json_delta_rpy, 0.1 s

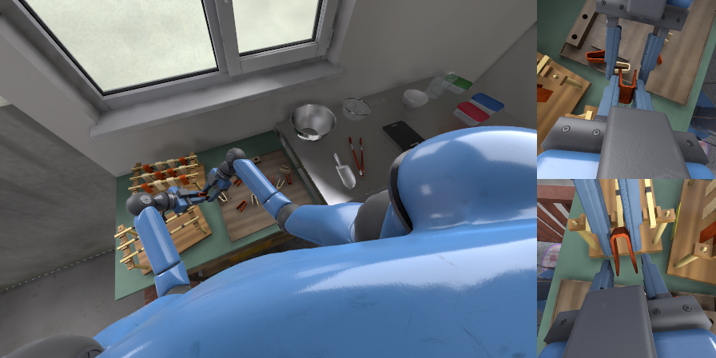R 506 89 160, -14 72 -68, 97 25 7, 43. L 497 119 185, 22 -64 -74, -97 -25 -7, 23. Base. Camera 92 -26 877, 47 -19 -86, -38 -92 0

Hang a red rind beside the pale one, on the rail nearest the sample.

{"right": {"position": {"x": -0.1, "y": -0.5, "z": -0.2}}, "left": {"position": {"x": -0.1, "y": 0.6, "z": 0.3}, "grip": 0.22}}
